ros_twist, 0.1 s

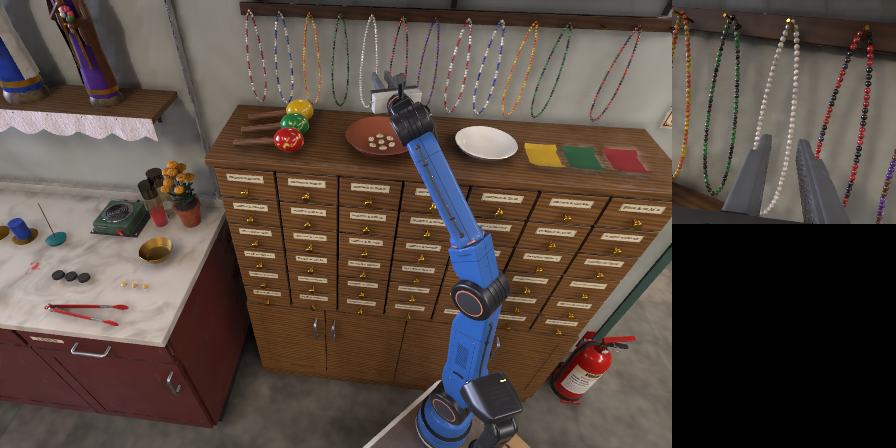R 878 -162 1557, 89 -45 2, -45 -89 2, 27. Camera 54 654 2055, 57 -45 -69, -62 -79 0

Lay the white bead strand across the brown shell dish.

twist: {linear: {x: 0.008, y: -0.007, z: -0.002}, angular: {x: -0.09, y: -0.02, z: 0.03}}
gripper: {position: 0.027}
